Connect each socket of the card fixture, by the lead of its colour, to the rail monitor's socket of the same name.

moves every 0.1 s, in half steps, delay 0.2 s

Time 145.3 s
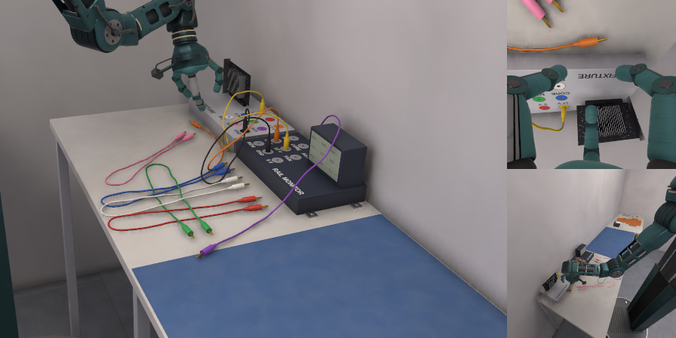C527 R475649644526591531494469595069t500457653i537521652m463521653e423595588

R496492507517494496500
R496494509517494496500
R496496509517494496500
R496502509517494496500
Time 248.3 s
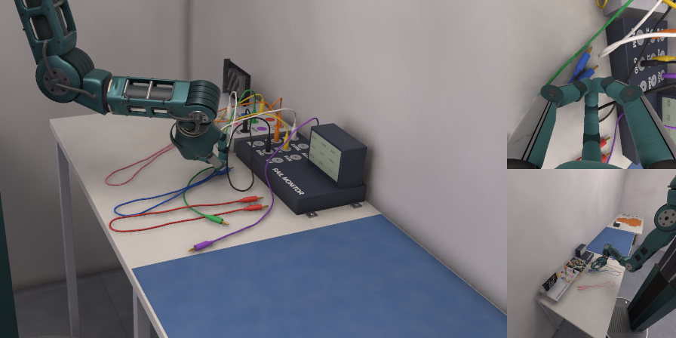C527 R490661575544572554590465473000t500494653i506504653m494504652e415607548

R503516507t500508496m508495495
R502514504t500505497i494496496m505497497
R502508501t500501498i497498498m502499498
R500506500t500493499i505503499m495503500
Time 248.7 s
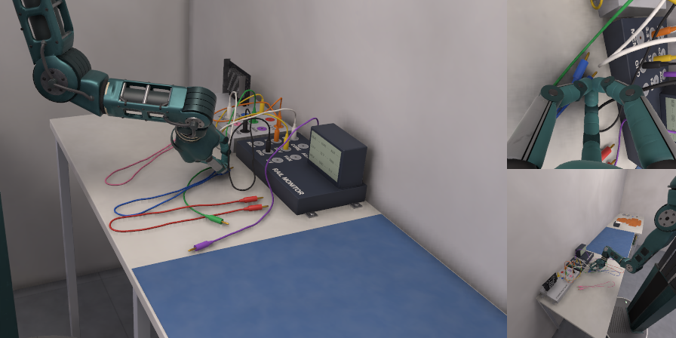C527 R492664578548570553588465468000t500493653i507504653m493504653e415607548

R498506499t500498499i501501499m499501500
R500504500t500494500i505503500m494503501
R500502500t500492500i506503500m494503500
R500502500t500491500m494503500
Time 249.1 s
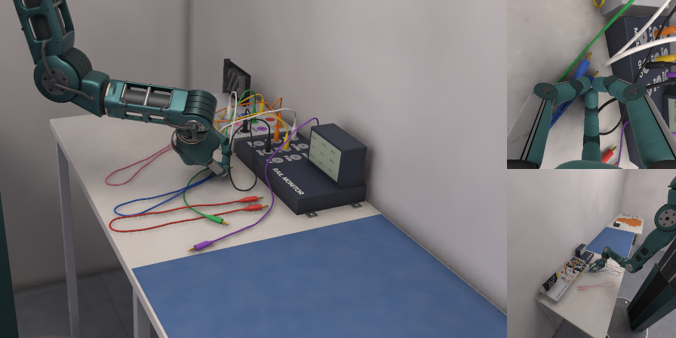C527 R492665578548570554588465468004t500490652i509505652m491505652e415607548

R500504500m497502500
Rt500496501
R500502500
R500504500t500499501
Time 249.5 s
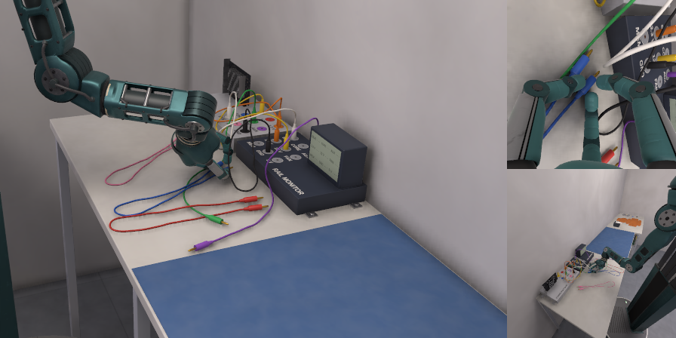C527 R492666578548570553588465468018t500481652i514508652m485509652e415607548

R500504500t500501500i498499500m502499500
R500508500t500504500i496498500m504498500
R502510501m504498500
R502510501t500503501i496498500m504497500
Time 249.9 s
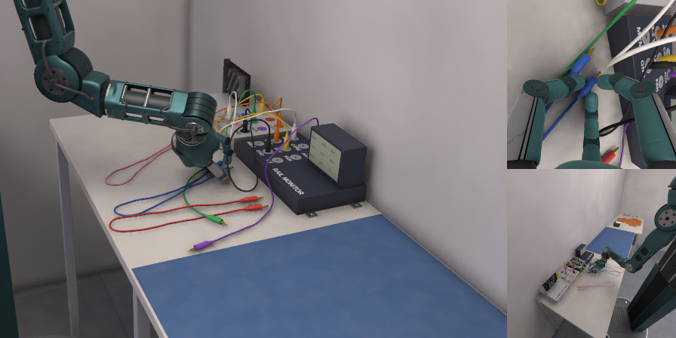C527 R492666578548570554588465468018t500482652i514508652m485508652e415607548

Rt500499500i498499498m503498498
Rt500500499i497498497m504498497
Ri498499498
hold
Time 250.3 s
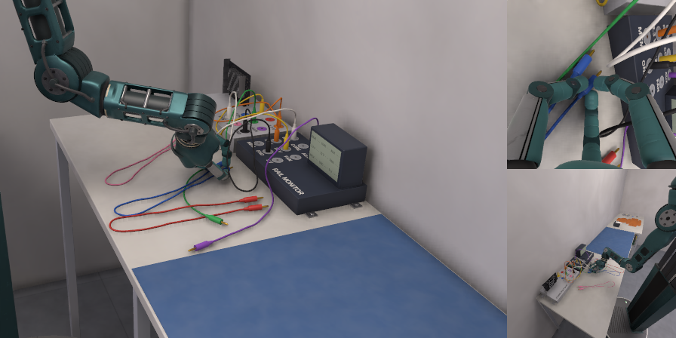C527 R492667578548569554588464468009t500486651i510506651m488507652e416607548

hold
R501500498
R501492498
R500480500498502499500
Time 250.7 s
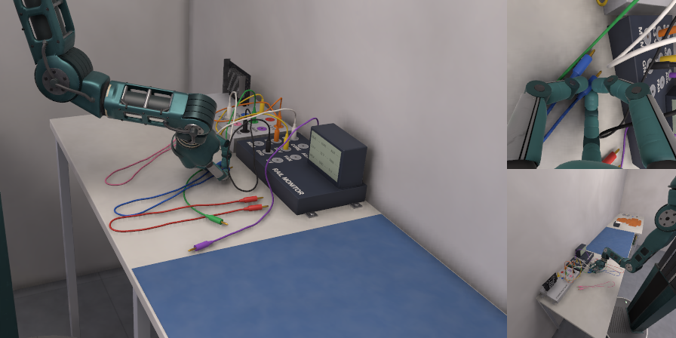C527 R492667578548569554588465468008t500486650i508505650m489507652e416607548

R498472499t500501500i501500501m502499500
R497480498500502500500m501499500
R497492501m502499499
Ri499500500m503498499
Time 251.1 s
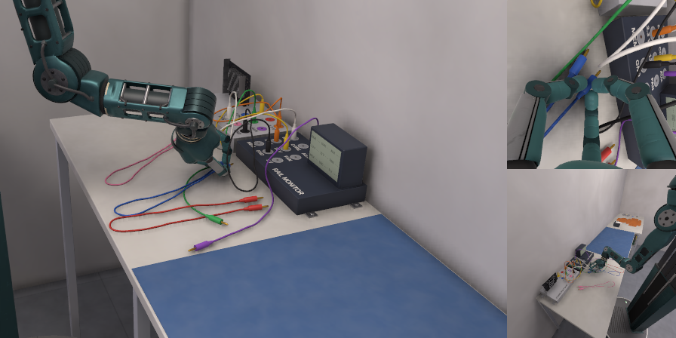C527 R492663578549570553587464467009t500485651i509505650m489506652e414607548

R502500501
hold
hold
hold
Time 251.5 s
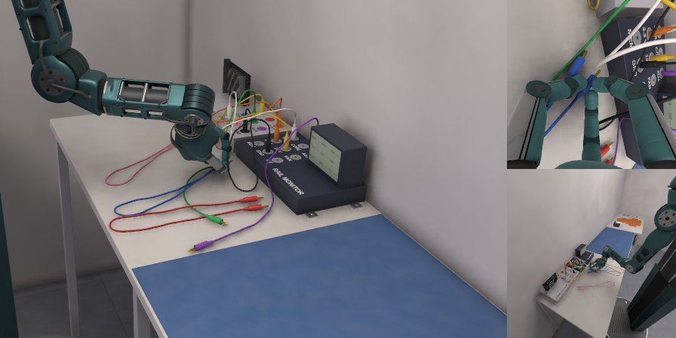C527 R492662578549570553587464467008t500484652i509505651m490506652e414607548

hold
R494480494501504498500
R492458487501508498500
R486446484500510500500
